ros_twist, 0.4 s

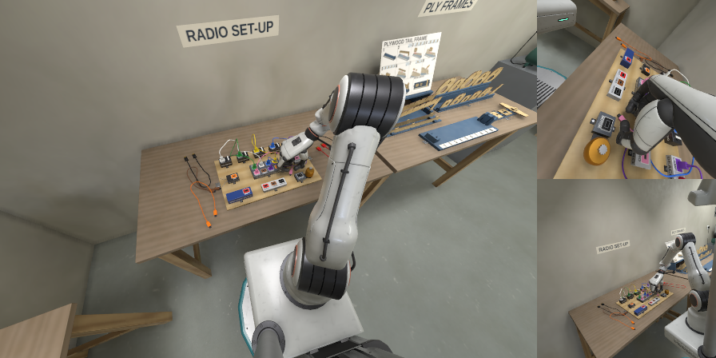R 513 -104 29, -4 0 -100, 2 100 0, 9, tips 24 45 155, 25 88 156, 9 62 106, -14 57 94, -31 56 85. Base. Camera 12 138 715, 57 -14 -81, -25 -97 0

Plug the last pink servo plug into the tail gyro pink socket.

twist: {linear: {x: 0.009, y: 0.001, z: -0.030}, angular: {x: 0.00, y: -0.01, z: -0.20}}
gripper: {position: 0.009}
thumb: {thumb_x: 0.000, thumb_y: 0.000, thumb_z: 0.000}
index: {index_x: 0.000, index_y: 0.000, index_z: 0.000}
middle: {middle_x: 0.000, middle_y: 0.000, middle_z: 0.000}
ring: {ring_x: 0.000, ring_y: 0.000, ring_z: 0.000}
little: {little_x: 0.000, little_y: 0.000, little_z: 0.000}
cmd_vel: {linear: {x: 0.000, y: 0.000}, angular: {z: 0.000}}
